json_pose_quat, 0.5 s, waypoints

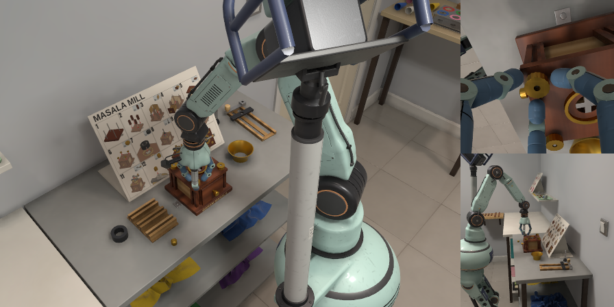R 366 125 123, 1 -1 -100, 73 -68 2, 31, tips 0 -24 146, 21 12 147, -20 11 147. Base. Camera -315 669 1049, 51 -52 -68, -70 -72 2
{"arm": {"position": [0.366, 0.125, 0.123], "rotation": [0.008, 0.917, 0.398, 0.002], "gripper": 0.031, "thumb": [0.000, -0.024, 0.146], "index": [0.021, 0.012, 0.147], "middle": [-0.020, 0.011, 0.147]}, "base": [0.000, 0.000, 0.000]}

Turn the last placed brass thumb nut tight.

{"arm": {"position": [0.368, 0.125, 0.123], "rotation": [0.001, 0.554, 0.833, -0.003], "gripper": 0.032, "thumb": [0.000, -0.023, 0.146]}}
